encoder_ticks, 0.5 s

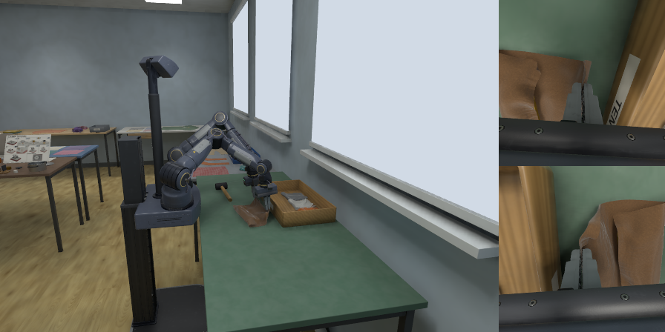R joints -51 83 -79 94 -108 -62 44, 525 -135 77, 10 2 -99, -99 -12 -10, 2. L joints -6 52 16 96 -52 46 -27, 501 68 73, 11 2 -99, 99 12 11, 2. Torso joints 595. Base. Camera 144 -1588 688, 19 95 -25, 98 -19 0
1464,2988,1148,3118,818,1344,2553,2,1982,2642,2232,3136,1459,2574,1737,2,595,0,0,2048

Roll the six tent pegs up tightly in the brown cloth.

1444,2969,1139,3153,820,1354,2530,0,1968,2615,2229,3165,1458,2574,1764,2,595,0,0,2048
